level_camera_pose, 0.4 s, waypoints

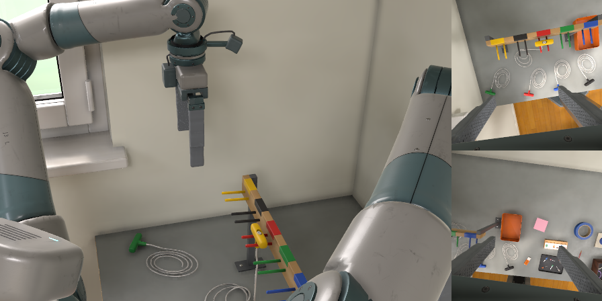R 248 547 591, 0 100 0, 23 0 -97, 128. L -67 567 984, 0 100 0, 23 0 -97, 128. Camera 1009, 0 51 86, 100 0 0
R562637398500600500523500403128 L483642496500600500523500403128

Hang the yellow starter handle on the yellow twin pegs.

L486644495503600501523500403112
